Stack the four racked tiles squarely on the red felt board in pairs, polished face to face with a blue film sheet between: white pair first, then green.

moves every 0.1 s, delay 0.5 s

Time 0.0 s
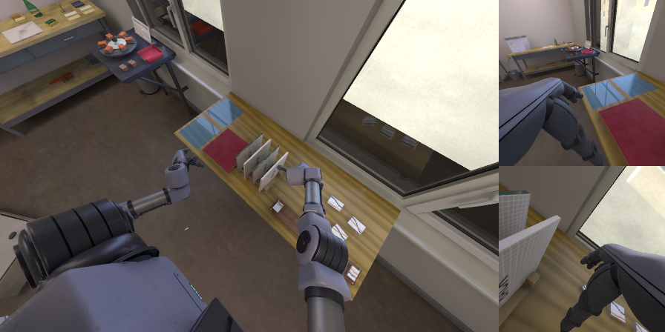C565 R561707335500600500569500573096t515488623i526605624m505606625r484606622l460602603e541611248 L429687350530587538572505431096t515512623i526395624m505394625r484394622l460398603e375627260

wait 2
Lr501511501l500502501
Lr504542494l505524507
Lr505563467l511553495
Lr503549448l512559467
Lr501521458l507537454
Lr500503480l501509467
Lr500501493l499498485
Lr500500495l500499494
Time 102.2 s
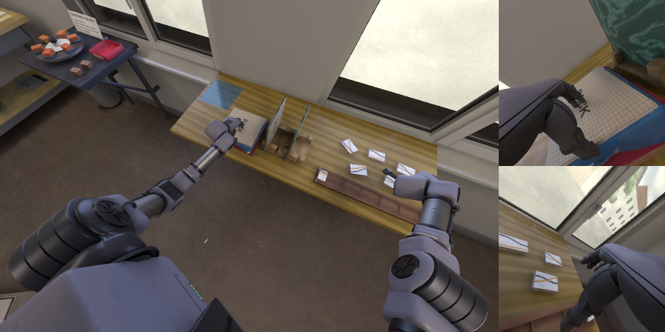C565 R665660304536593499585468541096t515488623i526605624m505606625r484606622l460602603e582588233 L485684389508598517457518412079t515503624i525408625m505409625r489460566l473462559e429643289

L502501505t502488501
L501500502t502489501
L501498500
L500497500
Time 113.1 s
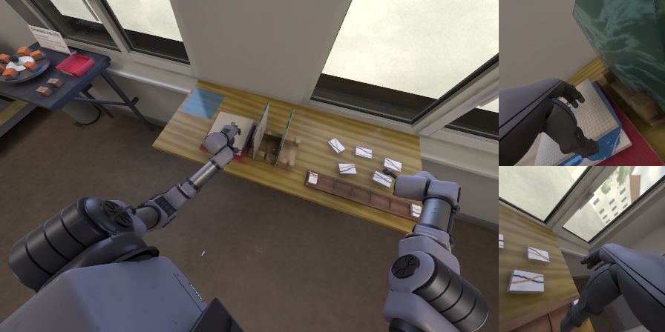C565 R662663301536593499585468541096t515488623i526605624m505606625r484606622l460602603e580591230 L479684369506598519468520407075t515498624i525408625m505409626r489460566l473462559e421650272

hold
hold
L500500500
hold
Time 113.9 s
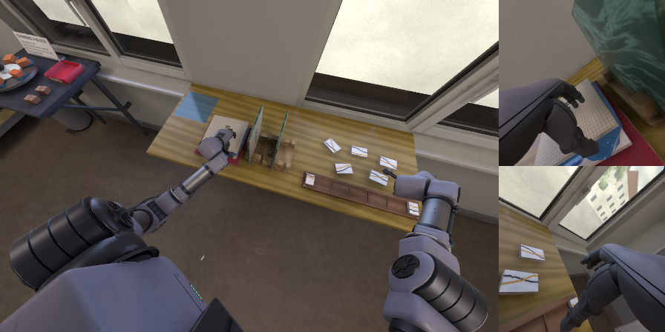C564 R668659303536593499585468542096t515488623i526605624m505606625r484606622l460602603e586587232 L479680365505598518471519406075t515498624i525408625m505409626r489460566l473462559e420645269

L496496527494500502500
L495494536492500503500
L496494541491499503500
L497496543490499503500
L499498544489500503500
L501498543489500503500
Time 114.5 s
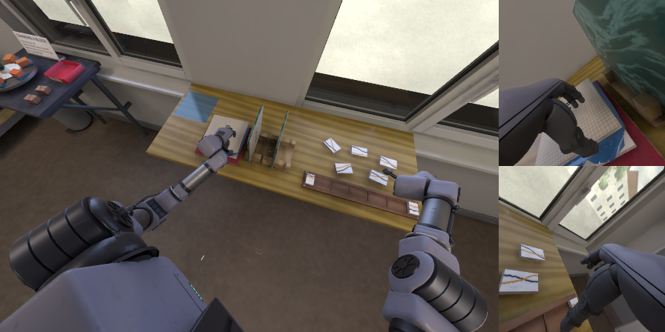C564 R668659303536593499585468542096t515488623i526605624m505606625r484606622l460602603e586587232 L479679368505599516471517406075t515498624i525408625m505409626r489460566l473462559e420645273

L501498544490500504500
L501499543490500504500
L501502538491500503500
L501505531493500503500
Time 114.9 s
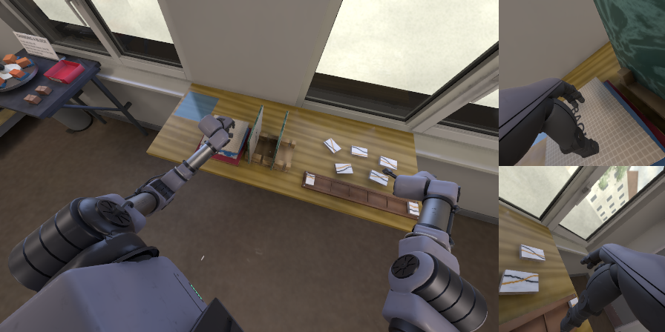C564 R668659303536593499585468542096t515488623i526605624m505606625r484606622l460602603e586587232 L477678383501600503471503404075t515498624i525408625m505409626r489460566l473462559e426639290

L501511518495500503500
L501515507
L500516500499500501500
L499513497
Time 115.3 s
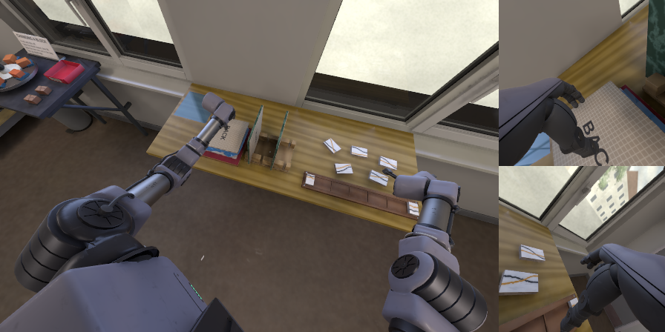C564 R668659303536593499585468542096t515488623i526605624m505606625r484606622l460602603e586587232 L477677401497599487471487405075t515498624i525408625m505409626r489460566l473462559e442629308

L498508494
L498504492
L497502490
L497501490
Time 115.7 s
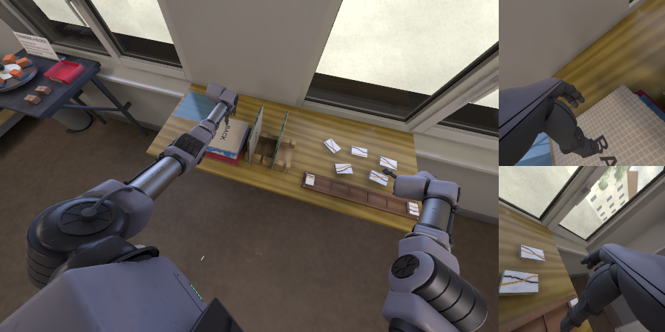C564 R668659303536593499585468542096t515488623i526605624m505606625r484606622l460602603e586588232 L477681409494598479471478407075t515498624i525408625m505409626r489460566l473462559e456616319

L497500491
L497500491
L498501492
L499501495i500503500m500502499
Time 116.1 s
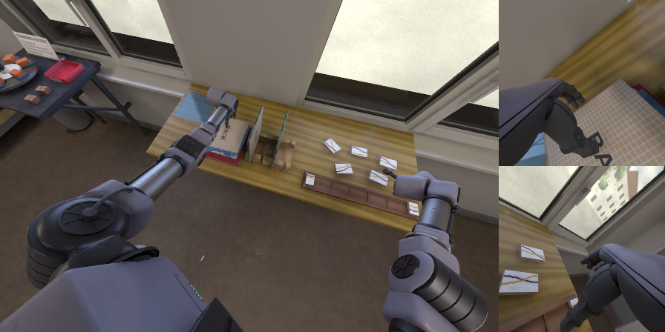C564 R668659303536593499585468542096t515488623i526605624m505606625r484606622l460602603e586587232 L476685407494597479471478407075t515498624i525408625m505409626r489460566l473462559e455618317

Li500503501
hold
L499500499m500502500
hold
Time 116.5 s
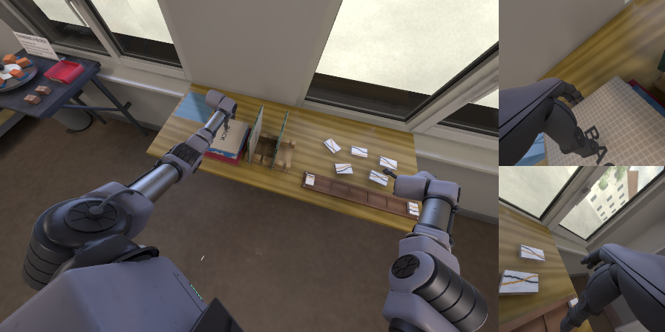C564 R668659303536593499585468542096t515488623i526605624m505606625r484606622l460602603e586587232 L475685403494598479471478407076t515498624i525407625m505407626r489460566l473462559e450623313

Li500503500
Li500503500m500502500
Li500503500
Li500503500m500502500
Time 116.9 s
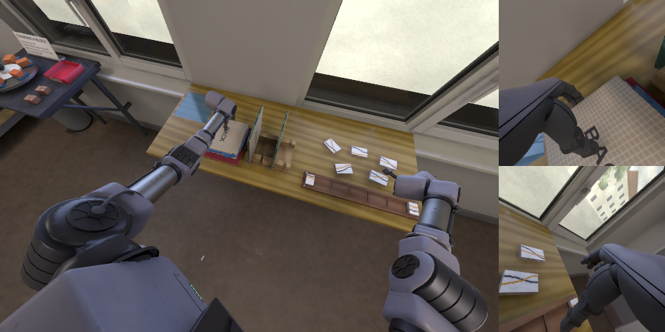C564 R668659303536593499585468542096t515488623i526605624m505606625r484606622l460602603e586587232 L475685402494598479472478407076t515498624i525407625m505407625r489460566l473462559e449624312

hold
hold
hold
L501500500i500503501m500502501
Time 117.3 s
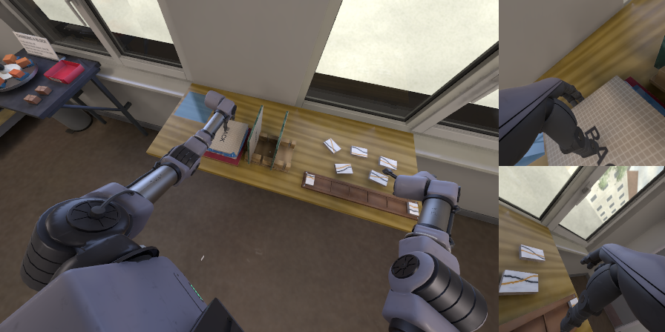C564 R668659303536593499585468542096t515488623i526605624m505606625r484606622l460602603e586587232 L475685402494597479472478407075t515498624i525408625m505408625r489460566l473462559e449625312

L501499501
L501498502
L501498502m500501500
L500498500m500499499
L499497496i500498499
L497498490m500498500
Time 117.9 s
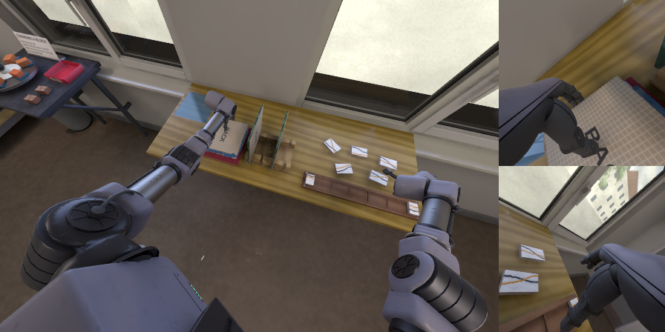C564 R668659303536593499585468542096t515488623i526605624m505606625r484606622l460602603e586587232 L475685402494597479472478407074t515498624i525409626m505409626r489460566l473462559e449624312

L496500486
L495501484i500501500
L494501483m500502500
L494501482499500500500i500502500
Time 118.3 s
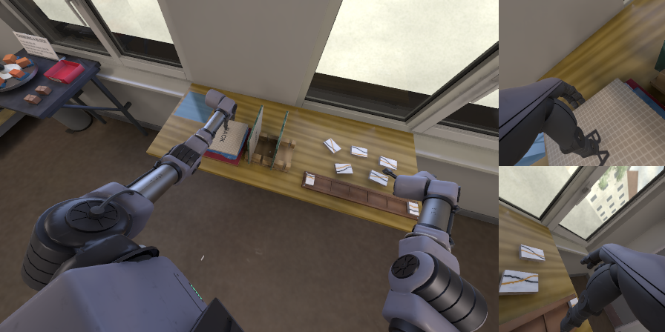C564 R668659303536593499585468542096t515488623i526605624m505606625r484606622l460602603e586587232 L475684403494597479471478407073t515498624i524411626m505410625r489460566l473462559e449624313

L494501483i500503501m500503500
L495501484
L496500484m500503500
L496501484i500503500
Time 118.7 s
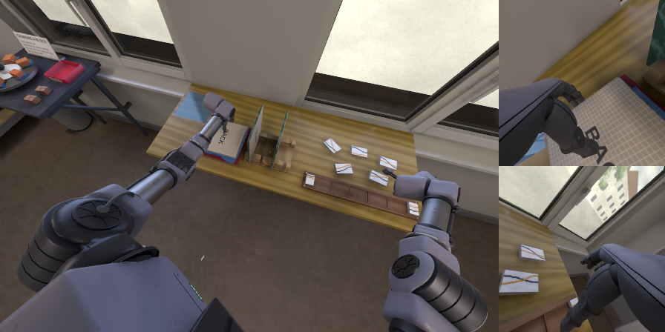C564 R668659303536593499585468542096t515488623i526605624m505606625r484606622l460602603e586587232 L474683397494598479472478407077t515498624i525407625m505406625r489460566l473462559e444628309

L496501487
L497500490i500503500m500503500
L498500494
L499499498
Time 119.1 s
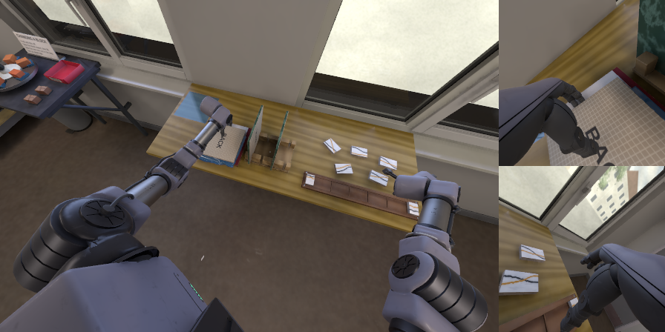C564 R668659303536593499585468542096t515488623i526605624m505606625r484606622l460602603e586587232 L472683391493597479472478407076t515498624i525407626m505407625r489460566l473462559e437632304

L500497502500500500500
L500492503503500499500
L500488500506500498500i500501500m500500499
L496486490510500497500i500498500m500498500
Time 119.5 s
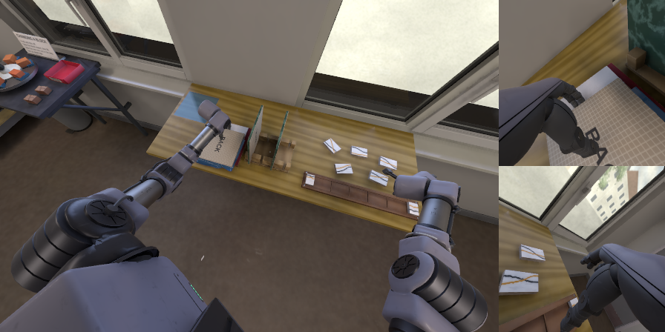C564 R668659303536593499585468542096t515488623i526605624m505606625r484606622l460602603e586587232 L471683386493597478472478407075t515498624i525408625m505408625r489460566l473462559e432634300

L493487479514500496500
L489491467516500495500
L487497459517500494500
L487500456518500494500
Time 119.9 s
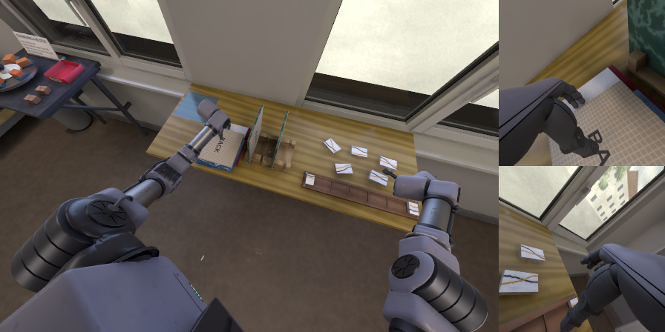C564 R668659303536593499585468542096t515488623i526605624m505606625r484606622l460602603e586587232 L470681387494598481471480406073t515498624i524410626m505410625r489460566l473462559e431634300

L487500455519500494500
L487500456518500493500
L487501459517500494500
L489501466514501495500
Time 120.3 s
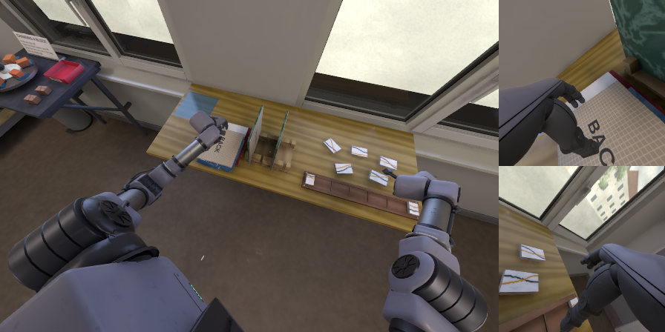C564 R668659303536593499585468542096t515488623i526605624m505606625r484606622l460602603e586587232 L467676378500600501471501404075t515498624i525409626m505408625r489460566l473462559e415636290

L493502475511501496500
L496501487
L499501496
hold
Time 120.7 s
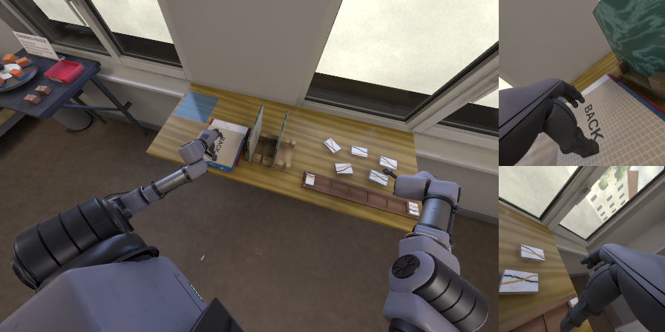C564 R668659303536593499585468542096t515488623i526605624m505606625r484606622l460602603e586587232 L462676361508596527473528408075t515498624i525409626m505408625r489460566l473462559e395634270

hold
hold
hold
hold
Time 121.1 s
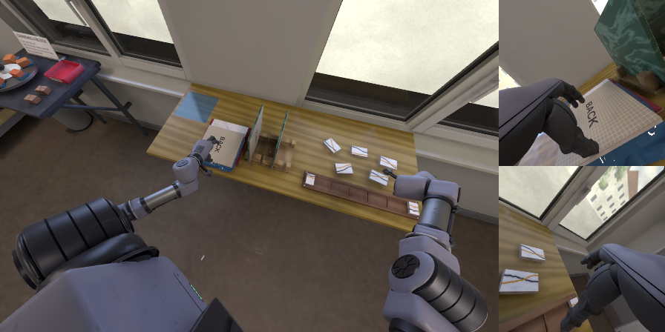C564 R668659303536593499585468542096t515488623i526605624m505606625r484606622l460602603e586587232 L460676352512591539473541413075t515498624i525409626m505408625r489460566l473462559e388630258

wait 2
L499502498501499500500t500498500i500501500m500501500
L498503497502498500500t500494500i500504500m500505500
L496506495503497500500t500491500i499507500m500508500
L495507494505496500500t500489500i499510500m500510500
L495509493505495500500t500489500i499510500m500511500
L496511493505494499500t500489500i499511500m500511500
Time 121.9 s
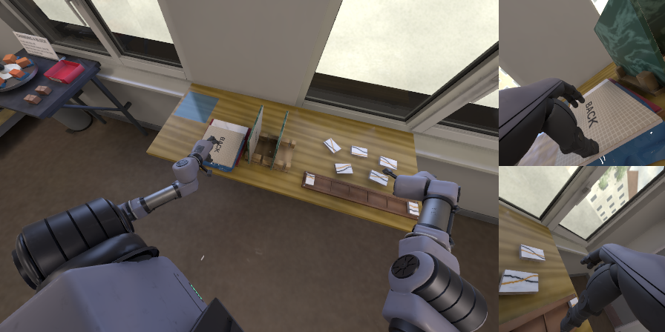C564 R668659303536593499585468542096t515488623i526605624m505606625r484606622l460602603e586587232 L460676352512591539473541413075t515498624i525409626m505408625r489460566l473462559e388630258

L497512494506494499500t500490500i499511500m500511500
L498513495506494500500t500503500i499506500m500505500
L498516496506494500500i500505500m500505500
L498517496506494500500t501501500i500502499m500502499
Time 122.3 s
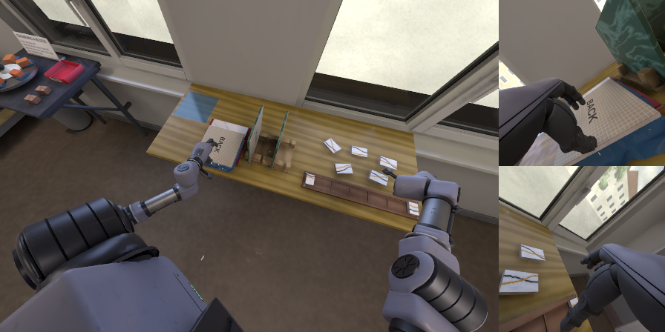C564 R668659303536593499585468542096t515488623i526605624m505606625r484606622l460602603e586587232 L458678351510589544477545414059t515489624i524416626m505416625r489460566l473462559e389632254

L498514494507494500500t501494500i500504499m500503499r500500498l500500499
L497508492507493499500t501489499i500503499m500503499r500500497l500500498
L497505490507493499500t500501501i500500501m500500501r500501500l500501500
L497504489507493500500t499501501m500499501r500500502
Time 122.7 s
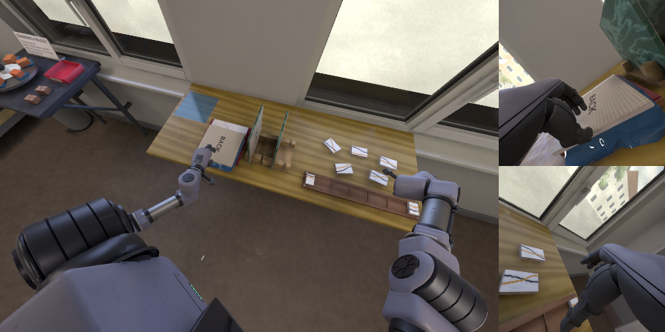C564 R668659303536593499585468542096t515488623i526605624m505606625r484606622l460602603e586587232 L457682348507586551484552416031t514475623i523429626m505429625r489460566l473462559e393635248

L498504491507493500500t500496499i500502500m500503499r500500501l500500501
L498503494506494500500t500493499r500500499l500499499
L499502498505495500500t500500501i500502499m500503499r500500501l500500501
L500501500504495500500t500503501m500502500r500500501l500500501
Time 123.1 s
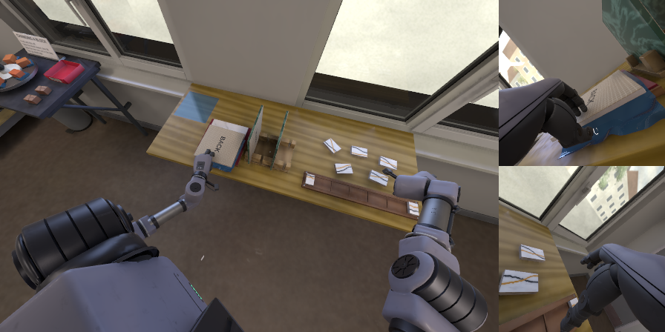C564 R668659303536593499585468542096t515488623i526605624m505606625r484606622l460602603e586587232 L456687346502580560492559420027t516474624i522433625m505432625r489460565l473462559e398638244

L502501502503496500500m500502500
L503501505503497500500
L504500509504498500500m500502500
L504500511503499500500
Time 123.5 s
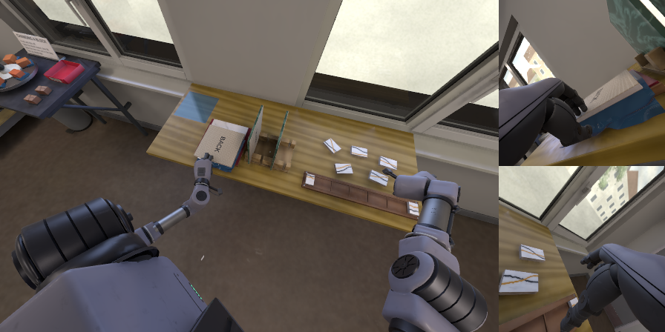C564 R668659303536593499585468542096t515488623i526605624m505606625r484606622l460602603e586587232 L455688343496574568500568426025t515471623i522432625m505431625r489460565l473462559e403640240

L505501510503500500500
L503502508
L502502505502500500500m500499500
L501502503
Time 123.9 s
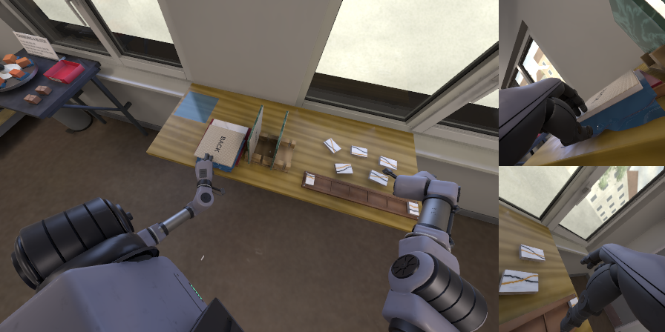C564 R668659303536593499585468542096t515488623i526605624m505606625r484606622l460602603e586587232 L456688344492570571504572430027t515474624i522432625m505432625r489460566l473462560e406642240

hold
Li500500501m500501500
hold
hold
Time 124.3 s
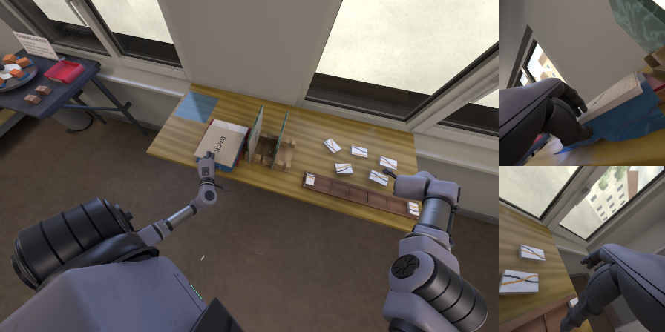C564 R668659303536593499585468542096t515488623i526605624m505606625r484606622l460602603e586587232 L457688348491566574504575434026t515474624i522433625m505433625r489460566l473462560e409644243

hold
hold
hold
Li500500499
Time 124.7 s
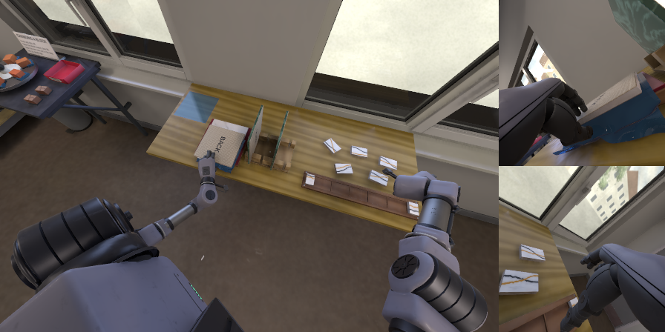C564 R668659303536593499585468542096t515488623i526605624m505606625r484606622l460602603e586587232 L458688348491566575504575435027t515474624i522432626m505432625r489460566l473462560e410644244

Lt500498500i500502499
L500500501t500495499i500505499m500502499r500500499l500500499
L501500502500501500500t500493498i499506499m500504499r500500498l500500498
L501499502r500500497l500500498
L501498502500501500500l500500498
L501496501t501496499
L501494500t501495499i500503499m500502499
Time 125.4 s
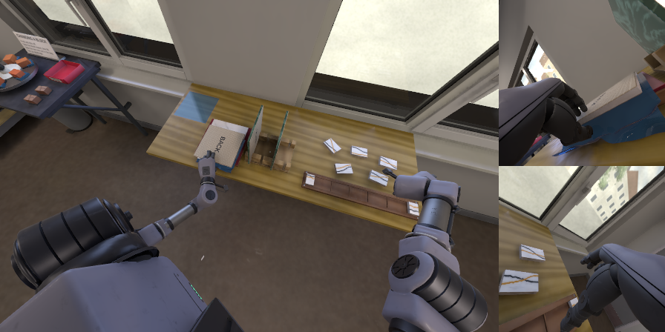C564 R668659303536593499585468542096t515488623i526605624m505606625r484606622l460602603e586587232 L458688348491566575504575435026t515473624i522432625m505432625r489460566l473462560e410644244

L501493500t501493498i500504499m500502499r500499499l500499499
L500492500t501491498m500502499
L500492499t501489498r500500499
L500492499t501488498i500503500m500502500r500500499l500500499
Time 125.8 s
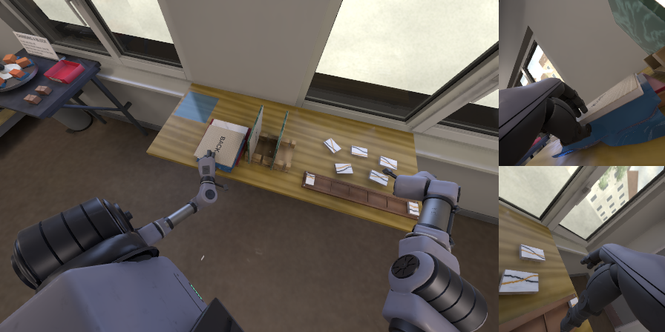C564 R668659303536593499585468542096t515488623i526605624m505606625r484606622l460602603e586587232 L458688349492565575504576435020t515470623i522436625m505435625r489460563l473462557e409644244

Lt501488497i500504500m500503500
Lt501487496i500506499m500505499r500500499
Lt501486496i499507498r500500499l500500499
Lt501485495m500506498
